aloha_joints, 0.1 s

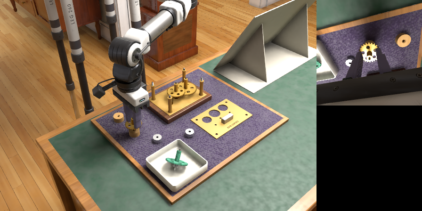R joints -17 90 93 83 89 87 20, 775 -240 66, 0 0 -100, -100 -8 0, 29. Torso joints 607. Base. Camera 1427 -560 697, -66 41 -63, 56 83 -4
[-0.299, 1.578, 1.625, 1.448, 1.562, 1.519, 0.343, 0.26, 0.607, 0.000, 0.000, 0.000]

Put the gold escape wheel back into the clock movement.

[-0.299, 1.578, 1.624, 1.448, 1.562, 1.519, 0.343, 0.03, 0.607, 0.000, 0.000, 0.000]
